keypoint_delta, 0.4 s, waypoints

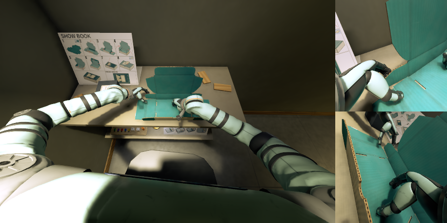R 53 588 333, 0 100 1, -50 -1 87, 60, tips 13 2 105, 18 75 105, 3 75 105. L -135 576 412, 57 82 -10, -17 0 -99, 45, tips 13 -11 104, 17 -68 106, 3 -68 105. Base. Head 6 56. Camera 602, -1 88 48, 100 1 0

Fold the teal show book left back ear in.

R501511499497499503501500495t501504500i500500500m501505502 L500502469500500496501500505t500500500i500500500m500500500 B500500500
